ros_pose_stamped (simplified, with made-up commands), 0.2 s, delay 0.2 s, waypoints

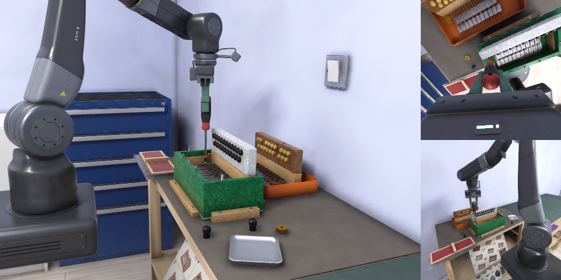R 494 130 233, 1 0 -100, -31 -95 0, 31. Base. Camera 161 -893 387, 32 92 -23, 95 -32 1
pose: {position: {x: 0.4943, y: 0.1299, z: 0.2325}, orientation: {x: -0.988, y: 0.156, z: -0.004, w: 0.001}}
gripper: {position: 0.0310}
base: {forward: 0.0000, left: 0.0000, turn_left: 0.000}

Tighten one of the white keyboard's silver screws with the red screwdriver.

pose: {position: {x: 0.4930, y: 0.1324, z: 0.2285}, orientation: {x: -0.824, y: 0.566, z: 0.000, w: 0.002}}
gripper: {position: 0.0231}
base: {forward: 0.0000, left: -0.0010, turn_left: 0.000}
